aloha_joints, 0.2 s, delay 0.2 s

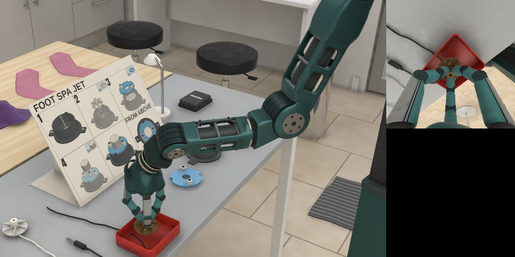R joints -61 16 75 -25 -59 -138, 334 373 66, 0 0 -100, -90 -44 0, 11, tips 0 -13 152, 12 7 153, -13 7 153. Torso joints 811. Base. Camera -461 1026 899, 61 -62 -50, -71 -71 2
[-1.063, 0.284, 1.304, -0.444, -1.033, -2.411, 0.08, 0.000, -0.013, 0.152, 0.012, 0.007, 0.153, -0.013, 0.007, 0.153, 0.811, 0.000, 0.000, 0.000]

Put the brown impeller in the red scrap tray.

[-1.064, 0.298, 1.183, -0.477, -0.937, -2.351, 0.00, -0.001, -0.006, 0.149, 0.002, 0.003, 0.148, 0.000, -0.001, 0.145, 0.811, 0.000, 0.000, 0.000]
